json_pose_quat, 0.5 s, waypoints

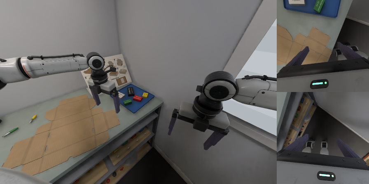R 411 -91 143, 0 0 -100, -10 -100 0, 128. L 453 324 144, 0 0 -100, -9 -100 0, 128. Base. Head 20 37. Camera 152 30 532, 75 27 -60, 34 -94 0
{"right": {"position": [0.411, -0.091, 0.143], "rotation": [0.000, -0.999, 0.049, 0.000], "gripper": 0.128}, "left": {"position": [0.453, 0.324, 0.144], "rotation": [0.000, 0.999, -0.047, -0.001], "gripper": 0.128}, "base": [0.000, 0.000, 0.000], "head": [0.347, 0.640]}

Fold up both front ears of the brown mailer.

{"right": {"position": [0.410, -0.091, 0.143], "rotation": [-0.001, -0.999, 0.048, -0.002]}, "left": {"position": [0.452, 0.325, 0.144], "rotation": [0.000, 0.999, -0.047, 0.000]}, "base": [0.020, 0.003, 0.301]}
